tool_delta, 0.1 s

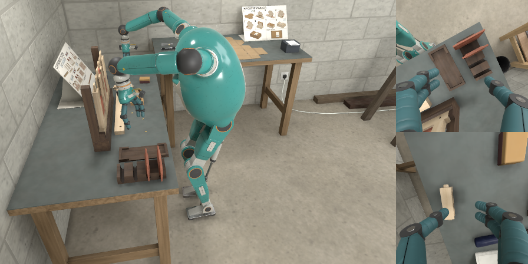R -487 852 2079, 2 100 1, 4 1 -100, 48, tips 0 -33 145, 12 32 146, -12 32 146. L -260 699 1097, 18 98 -7, -33 -1 -94, 84, tips 0 51 145, 12 -50 147, -12 -50 146. Base. Camera 1703, 1 57 82, 100 -1 0

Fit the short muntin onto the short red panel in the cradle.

R497472512501500500499t500500500i500500500m500500500 L500500500500500500501t500501500i500499500m500499500 B500500500
